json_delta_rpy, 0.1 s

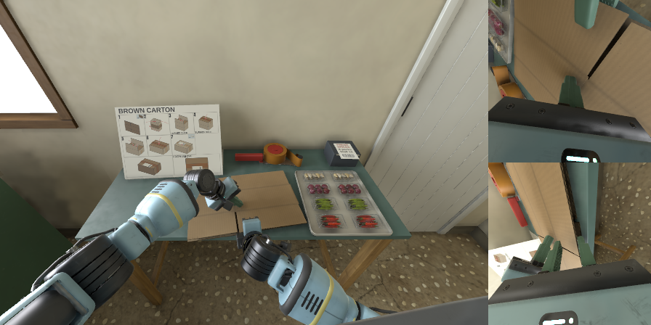R 475 -80 30, 77 -1 -64, -64 -1 -77, 31. L 582 -63 27, 16 -57 -80, -19 78 -59, 0. Base. Head -9 40. Camera 114 -12 618, 76 -11 -64, -15 -99 0

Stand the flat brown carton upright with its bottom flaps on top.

{"right": {"position": {"x": 0.8, "y": -0.1, "z": 2.5}, "rotation": {"roll": 0.0, "pitch": -3.1, "yaw": 0.0}, "grip": 0.27}}
